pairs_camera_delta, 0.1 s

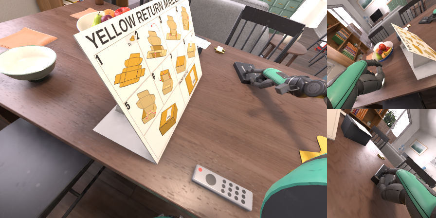R 378 -93 621, -19 31 93, -13 -95 29, 0, tips 32 74 98, 29 116 119, 6 40 64, -10 38 59, -22 37 55. L -246 -90 96, -12 52 85, -24 81 -53, 0, tips 33 -78 95, 29 -110 122, 5 -40 64, -10 -38 58, -22 -38 54. Base. Head -26 33. Camera 1114, 15 -62 -77

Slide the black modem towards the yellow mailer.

R: position x=-7 y=+31 z=-12 rotation rx=-2.2 ry=-2.6 rz=-4.8 grip=+1 thumb thumb_x=+0 thumb_y=+3 thumb_z=-3 index index_x=-1 index_y=-21 index_z=+7 middle middle_x=+0 middle_y=+0 middle_z=+0 ring ring_x=+0 ring_y=+0 ring_z=+0 little little_x=+1 little_y=+0 little_z=+0 | L: position x=+1 y=-1 z=+1 rotation rx=+0.0 ry=-0.1 rz=+0.0 thumb thumb_x=+0 thumb_y=+0 thumb_z=+0 middle middle_x=+0 middle_y=+0 middle_z=+0 ring ring_x=+0 ring_y=+0 ring_z=+1 little little_x=+0 little_y=+0 little_z=+0 | base forward=+0 left=+0 turn_left=+0.0
